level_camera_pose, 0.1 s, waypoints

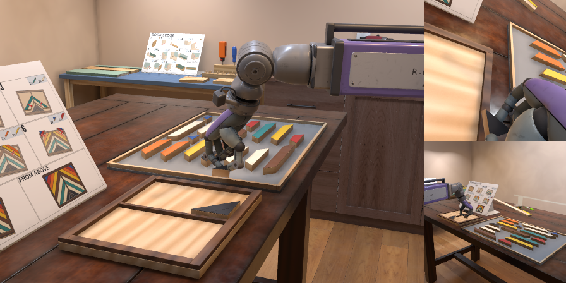R 31 335 979, 17 97 -19, -63 26 74, 3, tips 18 30 105, 18 63 104, 7 32 70, -8 29 64, -17 31 57. Base. Camera 392, 0 27 96, 100 -1 0
R508584495517597481437526574003t500500500i500500500m500500500r500500500l500500500 B500500500

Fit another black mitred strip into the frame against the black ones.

R506584478525596489411527536000t500508495i501493497r500500499l501499502 B501500500
